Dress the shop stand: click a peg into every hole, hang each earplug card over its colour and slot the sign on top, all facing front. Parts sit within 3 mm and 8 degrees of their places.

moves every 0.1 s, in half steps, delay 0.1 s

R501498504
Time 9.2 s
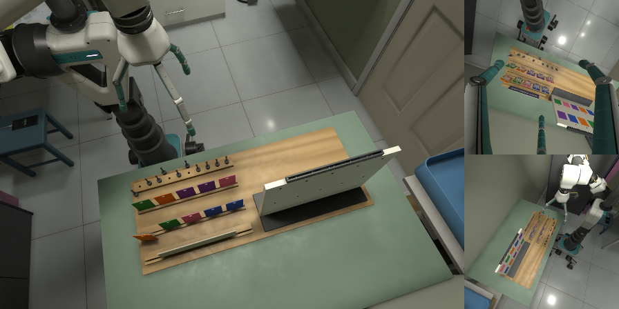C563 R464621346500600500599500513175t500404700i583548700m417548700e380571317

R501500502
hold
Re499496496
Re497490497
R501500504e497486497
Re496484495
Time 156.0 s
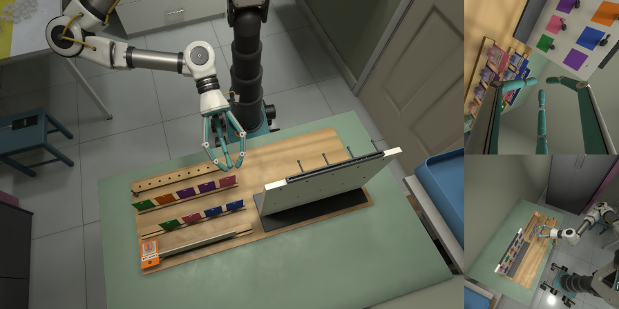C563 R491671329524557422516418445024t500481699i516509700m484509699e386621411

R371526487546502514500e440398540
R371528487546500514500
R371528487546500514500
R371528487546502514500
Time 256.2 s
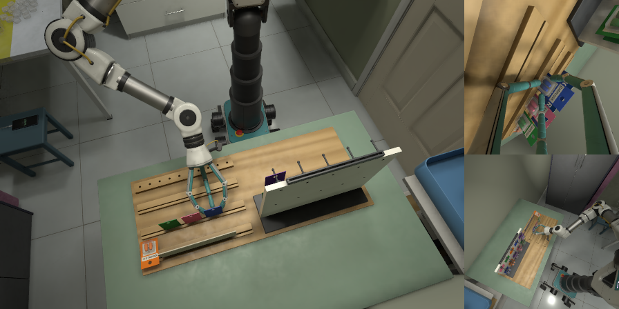C563 R481711313521567429518426436029t500491700i524513701m476514701e394626404

Ri497499500m503498500
Ri496499500m504498500
Ri496499499m504499499
Ri496499499m504499499
R501492502
R501484502
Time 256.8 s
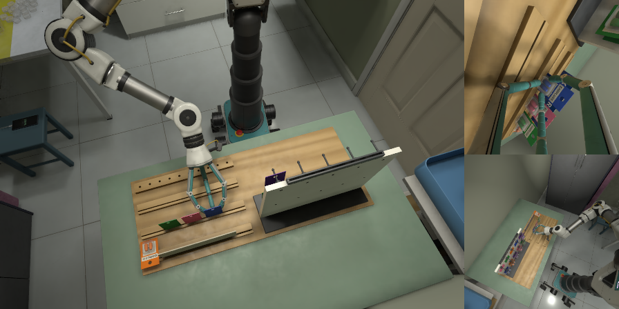C563 R481711313521567429518426436027t500491700i522512701m478512701e393626404

R503468503e490478497
R505450502
R516440509498500501500
R532442518496500500500
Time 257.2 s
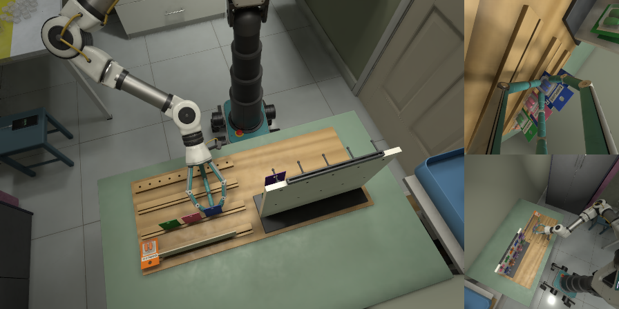C563 R481706313521567428518426436026t500491700i522512701m478512701e392622403

R556444530
R580444540496500500500
R598440548495500498500e537520469
R608438553493500498500e547524461
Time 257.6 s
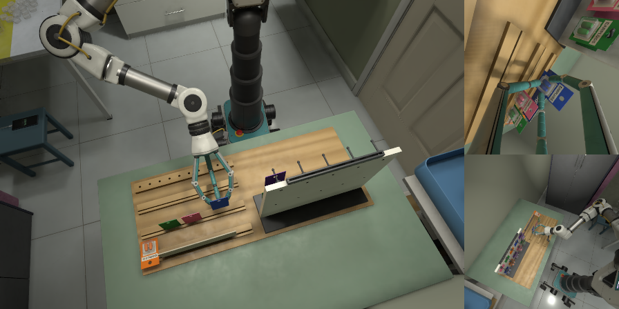C563 R490697318521565427518424437026t500491700i522512701m478512701e396624400

R611434556493500498500e556528457
R611434556493500498500e566532455
R611434556493500498500e575534454
R610434556e583534453
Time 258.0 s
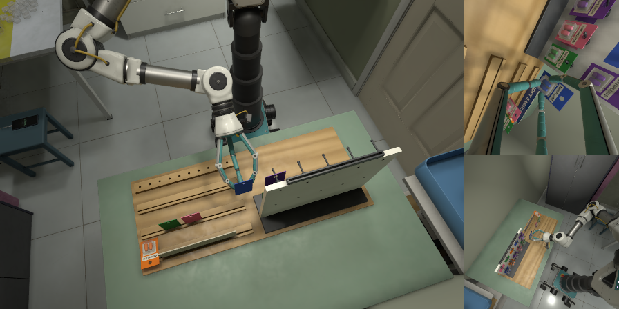C563 R509686326522562425517422440026t500491700i522512701m478512701e407629392

R609436555493500498500e590534455
R604438552e596532459
R593446546495502498500e589526464
R576454537496502500500
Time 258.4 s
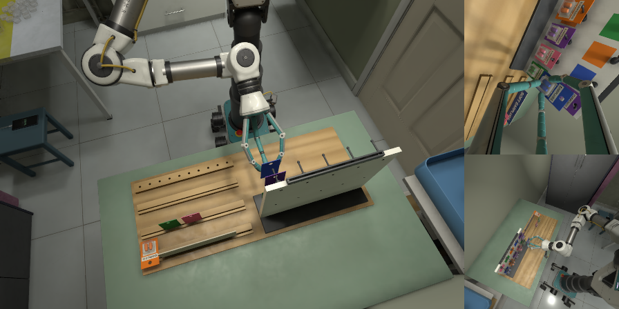C563 R526676335522559423516420443026t500491700i522512701m478512701e423635384

R557468519
R539480496496500500500
R526490477
R516494470
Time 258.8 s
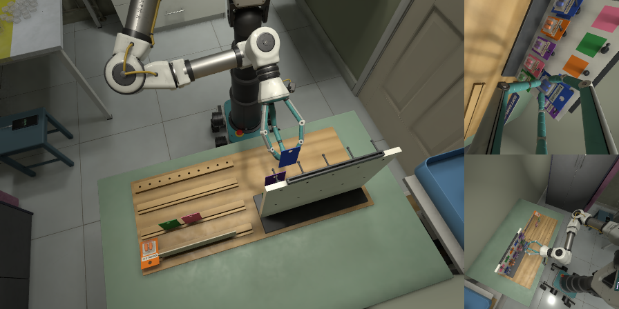C563 R536670337522558421515418445026t500491700i522512701m478512701e432637381

R510496477
R506496487
hold
R502498499
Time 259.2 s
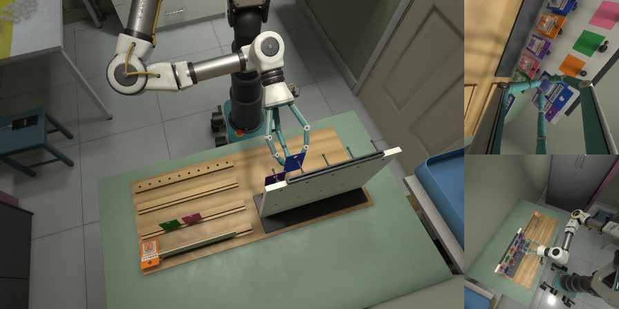C563 R537670333522557421515418445026t500491700i522512701m478512701e432636381

hold
hold
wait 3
R503498497497498499500
R505498492
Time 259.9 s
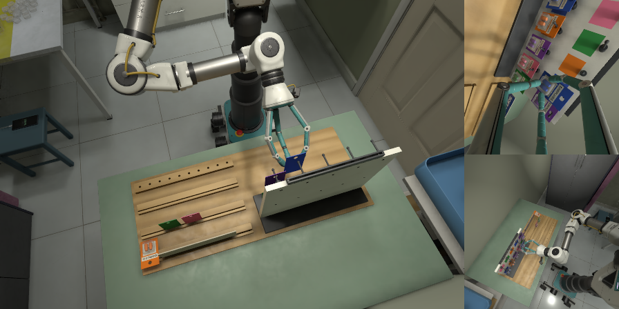C563 R537670333522557421515418445026t500491700i522512701m478512701e432636381

R507498484497498499500e492490497
R510498481497498499500e497488493
R510498477
R510500477
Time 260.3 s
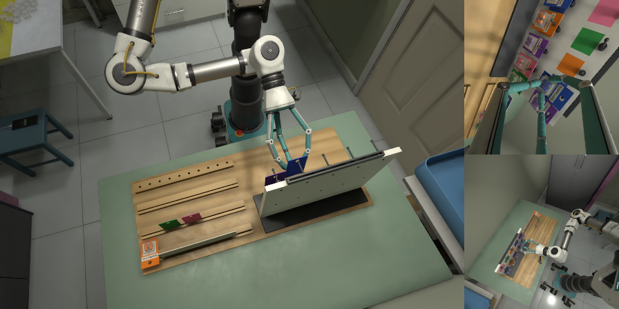C563 R539670329524555420515417447026t500491700i522512701m478512701e432635380

R509498479
R508500482
R506502487
R503504492
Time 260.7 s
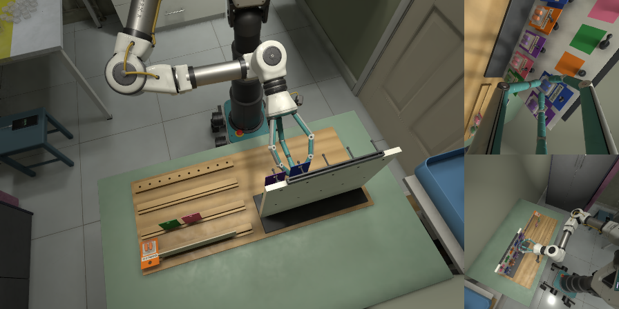C563 R540670326524555420515417447026t500491700i522512701m478512701e433634379

hold
hold
hold
Ri503501500m497501500
hold
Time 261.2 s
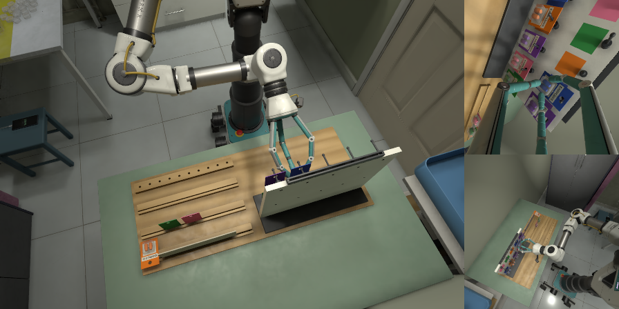C563 R540671325524555420515417447027t500491700i522512701m477513701e433635379

Ri502501500m498501500
Ri502502500m498502500
Ri501501499m499501499
Ri501501499m499501499
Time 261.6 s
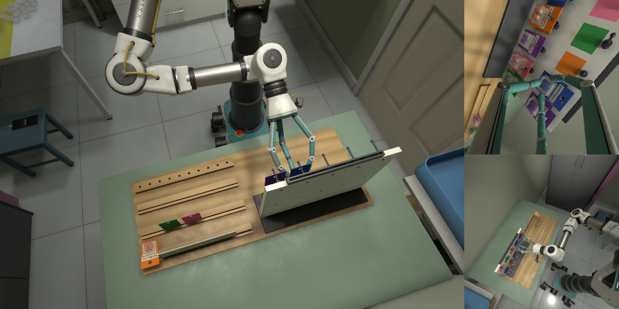C563 R540671325524555420515417447032t500491700i525514700m474514700e433635379

Ri501501499m499501499
Ri502501500m498502500
Ri502502500m498502500
Ri502502500m498502500
Ri502501500m498501500
Ri502501500m498501500
Ri502501500m498501500
Ri502501500m498501500
R501498508i502501500
R498498518
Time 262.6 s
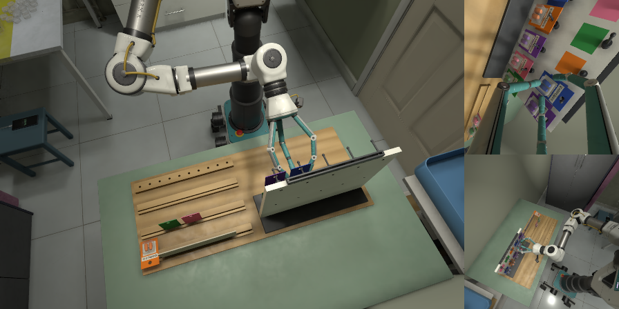C563 R540671325524555420515417447040t500491700i530517700m470518700e433635379

R493498533
R487498550e485506512
R476502554501500502500
R465510541503500501500
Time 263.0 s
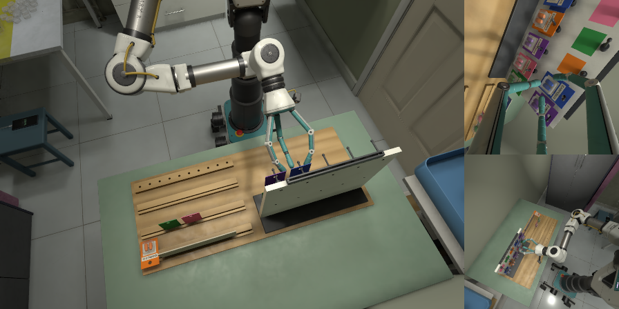C563 R537671332524555420515417447040t500491700i531518700m469518700e431636381

R445522519503500503500
R423532500504500500500e415484535
R401542489505500502500e393472545
R385548484505500502500e382462554
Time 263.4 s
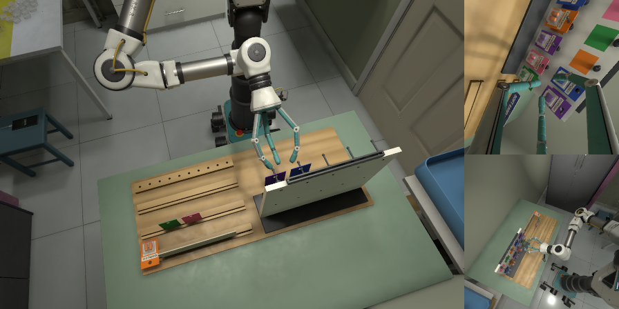C563 R526676333523558422516418445040t500491700i531518700m469518700e419634386

R377554481505500502500e381458563
R374556480505500502500e385456570
R372556479507500502500e393450573
R372554479507500502500e404448573
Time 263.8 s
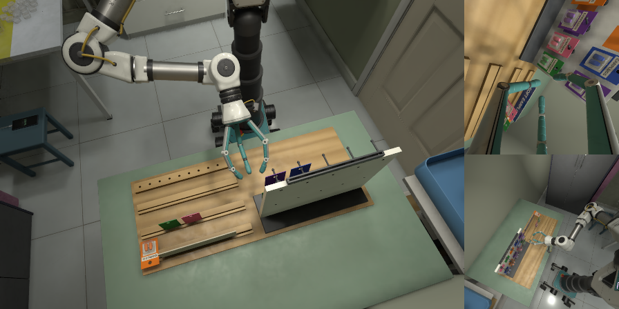C563 R504686330523560424517420442040t500491700i531518700m469518700e400627397

R372554480507500502500e413446570
R374554480505498502500
R374554480505498502500
R374554480505500502500
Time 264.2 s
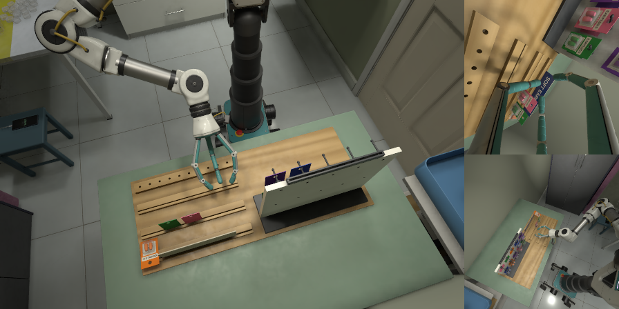C563 R483696326523563426518423439040t500491700i531518700m469518700e387619408

R383550481505500502500
R397544484505500502500
R423536483505500502500e479474523
R452528476
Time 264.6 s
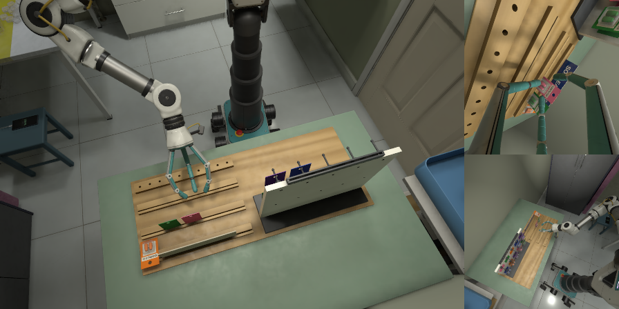C563 R464704323522566428519425437040t500491700i531518700m469518700e381614416

R480520471503500501500
R499514470
R506508476
hold
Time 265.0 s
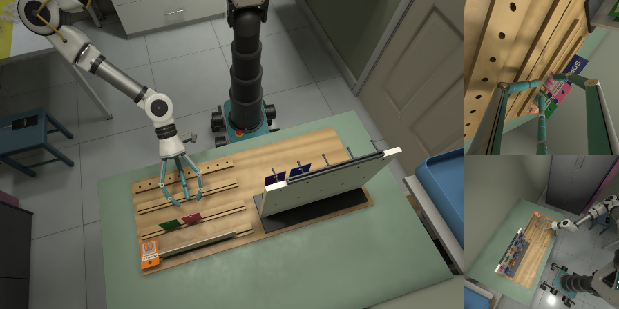C563 R462708318522567429519426436040t500491700i531518700m469518700e382615414

hold
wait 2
R504500494
R507506484
R512512470
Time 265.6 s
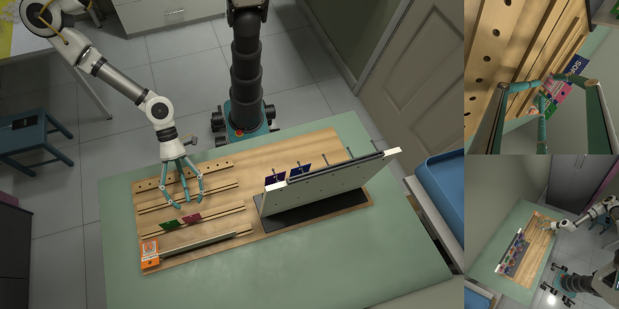C563 R462708316522567429519426436040t500491700i531518700m469518700e383615413

R515516460500502500500
R515512462
R512508470
R508502482
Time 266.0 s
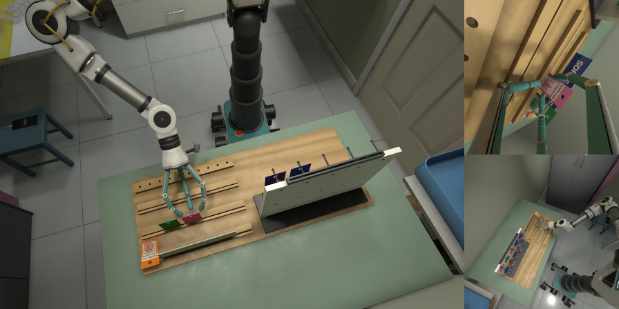C563 R464711310521567429519426436040t500491700i531518700m469518700e386619409

hold
hold
hold
hold
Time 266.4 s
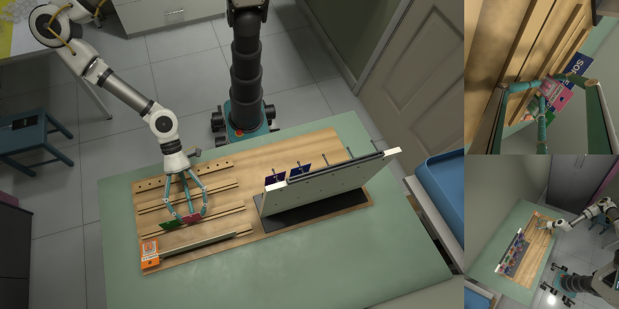C563 R465711308521567429519426436039t500491700i530517701m470517701e387619408

Ri499499501m501499501
hold
Ri498499501m502499501
Ri497499500m503498500
Ri497498500m503498500
Ri497498500m503498500
Ri497498500m503498500
Ri497498500m503498500
Ri497498500m503498500
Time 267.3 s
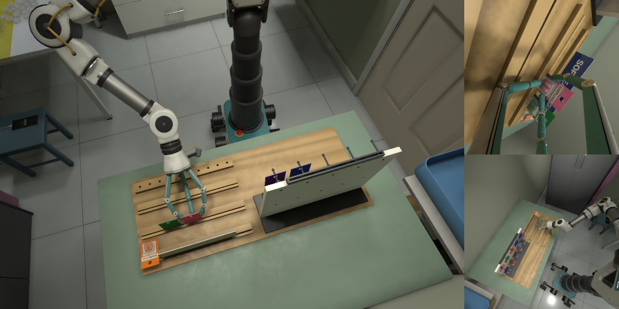C563 R465711308521567429519426436030t500491700i525514701m476514701e387619408

Ri497498500m503498500
Ri497498500m503498500
Ri497498500m503498500
Ri496498499m504498499
Ri496499499m504499499
R501492502m504499499
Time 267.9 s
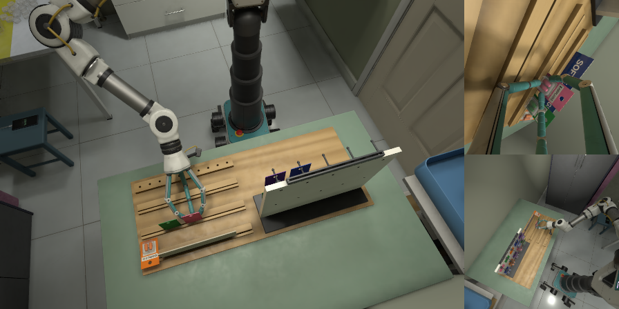C563 R465711308521567429519426436027t500491700i522512701m478512701e387619408

R501482504
R503466503
R506450504
R516444509e489472500
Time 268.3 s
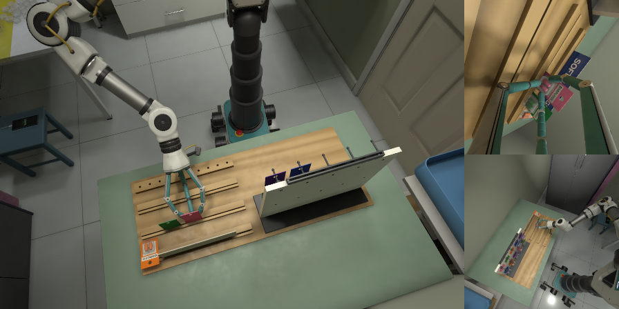C563 R465707308521567429518426436026t500491700i522512701m478512701e386617408

R535450514498500501500e497482493
R563460525497500499500e509498484
R593468535496498500500e522516474
R612468545
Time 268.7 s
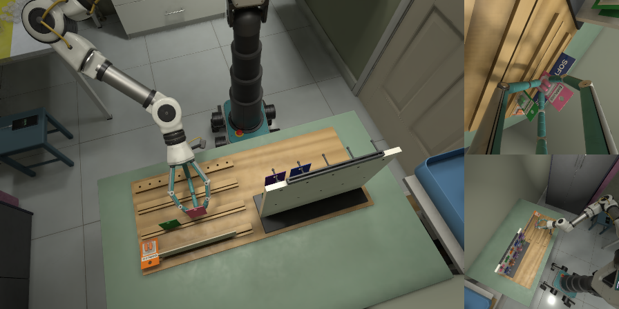C563 R473700311521566428518425437026t500491700i522512701m478512701e387616406

R624464549496500500500
R627462552
R629464551496500500500e561542453
R629464551e569542450
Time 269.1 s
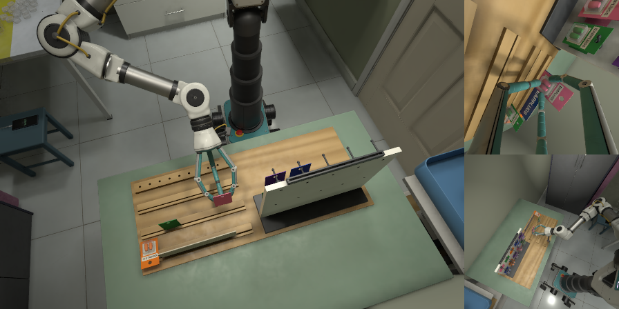C563 R494694320522565427518424438026t500491700i522512701m478512701e396623398

R631464550496498500500e578540446
R629464551e585542448
R630464553495500498500e595544451
R629462551e602544454
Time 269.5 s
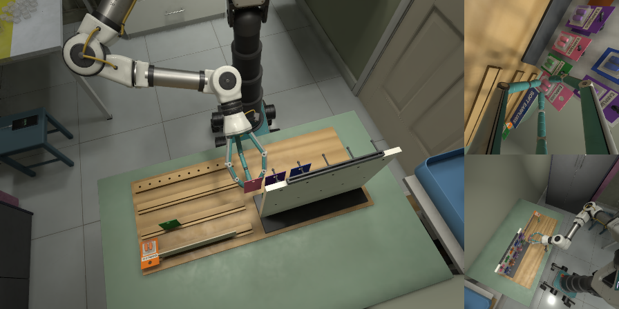C563 R516689328523563426518422440026t500491700i522512701m478512701e411630389

R630462553e610542458
R629462551497498499500e618538461
R629464551496498500500e622536466
R629464551e628532470
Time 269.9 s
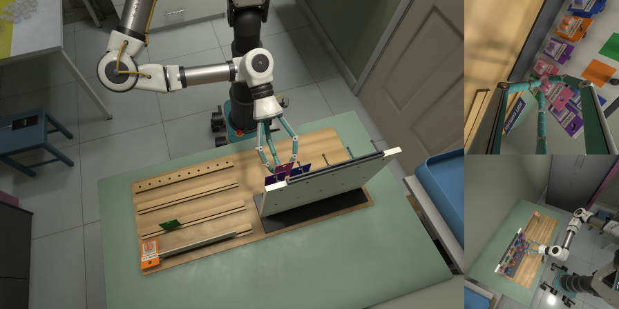C563 R537683336523561424518421441026t500491700i522512701m478512701e431637382

R629464551496500500500e633528477
R630464553e635522484
R630464553495500498500e636516491
R627464552e634512498
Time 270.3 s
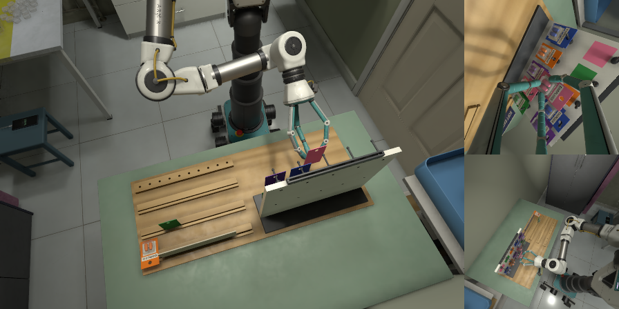C563 R559677344524559423517420443026t500491700i522512701m478512701e455642379

R624466549e630508504
R612468545497498499500e617502509
R593472537497498499500e596498510
R572478520e569494506
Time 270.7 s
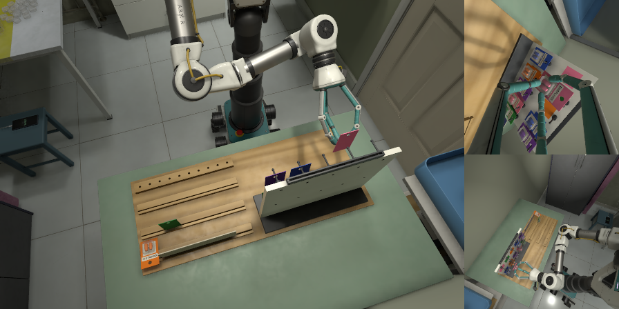C563 R578671352524558422517418445026t500491700i522512701m478512701e476643380

R549486494497498499500e541490501
R531492475e519488495
R518496469e504488494
R510498477e502492495
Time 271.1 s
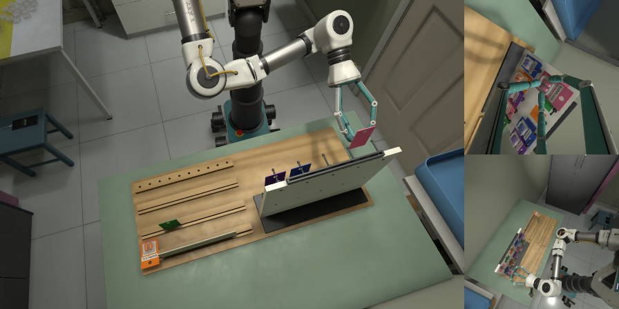C563 R585670349525557422517418446026t500491700i522512701m478512701e481641380

R506498487e499494496
hold
hold
hold
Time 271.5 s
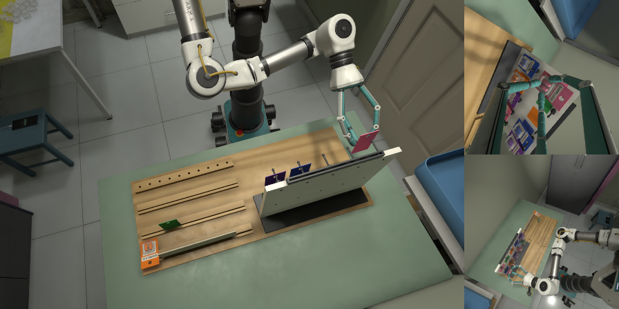C563 R586670347525557422517418446026t500491700i522512701m478512701e481640379

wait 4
R505498496498502501500
R508498488496502500500
R510498481
R511500479
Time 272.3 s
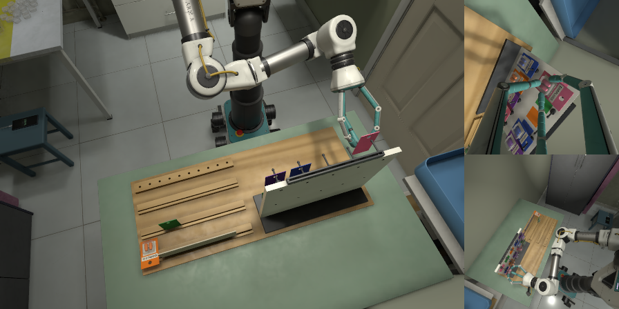C563 R586670346525556421517417447026t500491700i522512701m478512701e482640379

R508500477
R509498479
R509498479
R509500479
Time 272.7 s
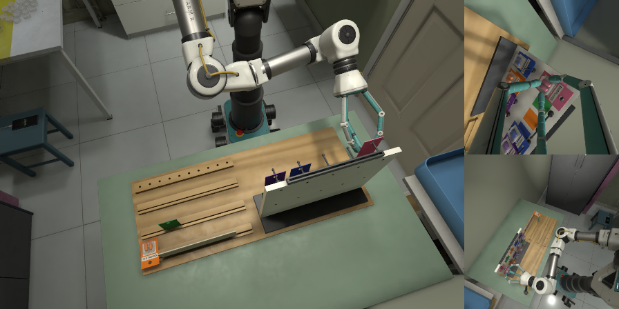C563 R588670341525555421517417447026t500491700i522512701m478512701e482639379

R507502484
R505504492
hold
hold
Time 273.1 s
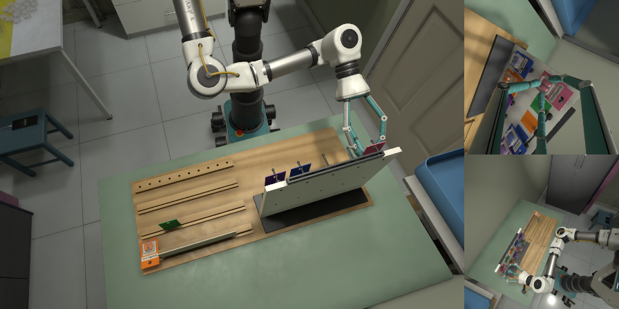C563 R588671339525555421516417447026t500491700i522512701m478512701e482639379

R501500504
hold
hold
hold
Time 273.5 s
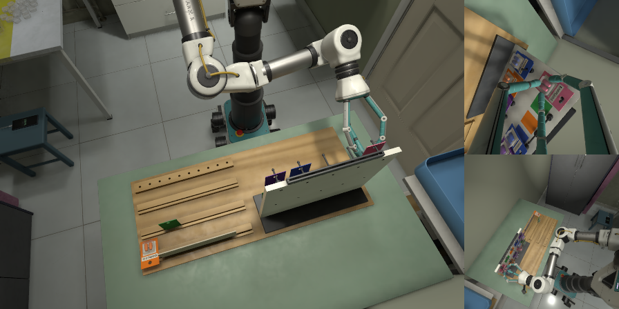C563 R588671339525555421516417447026t500491700i522512701m478512701e482639379

Ri503501500m497501500
hold
Ri502501500m498501500
Ri502502500m498502500
Ri501501499m499501499
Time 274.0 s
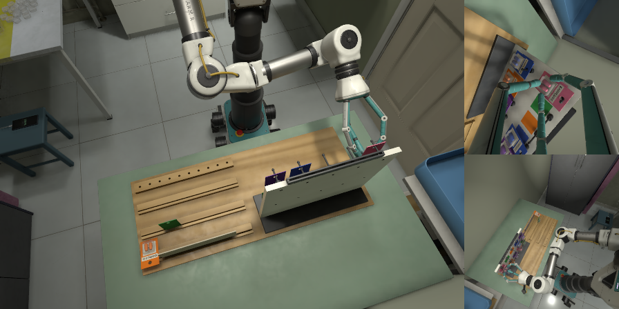C563 R588671339525555421516417447031t500491700i525514701m475514701e482639379

Ri501501499m499501499
Ri501501499m499501499
Ri502502500m498502500
Ri502502500m498502500
Ri503502500m498502500
Rm498501500
Ri503501500m497501500
Ri502501500
Rm498501500
